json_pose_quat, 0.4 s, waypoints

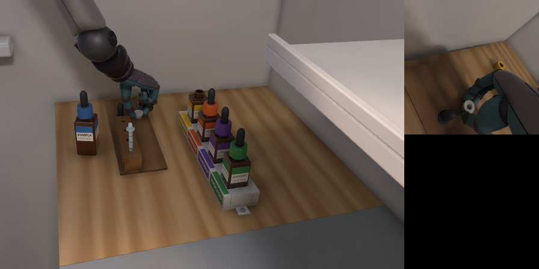R 581 -89 25, 0 0 -100, 99 -13 0, 16, tips 15 32 124, 23 63 126, 6 63 125, -10 40 61, -21 40 55. Base. Camera -84 -709 534, 71 46 -53, 57 -82 7
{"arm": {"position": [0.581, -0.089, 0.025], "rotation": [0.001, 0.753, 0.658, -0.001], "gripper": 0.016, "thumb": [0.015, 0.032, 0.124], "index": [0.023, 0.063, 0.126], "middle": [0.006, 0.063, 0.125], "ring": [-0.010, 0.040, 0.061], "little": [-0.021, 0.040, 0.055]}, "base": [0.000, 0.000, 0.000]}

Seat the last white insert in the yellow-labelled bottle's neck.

{"arm": {"position": [0.580, -0.088, 0.032], "rotation": [0.002, 0.754, 0.657, 0.002], "gripper": 0.001, "thumb": [0.016, 0.040, 0.122], "index": [0.023, 0.059, 0.125], "middle": [0.006, 0.059, 0.124], "ring": [-0.010, 0.041, 0.057], "little": [-0.021, 0.041, 0.052]}, "base": [-0.001, 0.000, 0.000]}
